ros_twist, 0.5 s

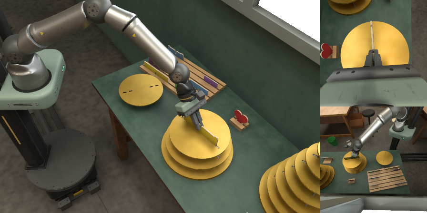R 739 -263 148, 36 -45 -82, -78 -63 1, 4. Base. Camera 563 -940 1054, 2 65 -76, 100 -3 0

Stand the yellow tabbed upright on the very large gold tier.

twist: {linear: {x: 0.000, y: 0.000, z: 0.008}, angular: {x: 0.01, y: 0.00, z: 0.00}}
gripper: {position: 0.019}
cmd_vel: {linear: {x: 0.000, y: 0.000}, angular: {z: 0.000}}
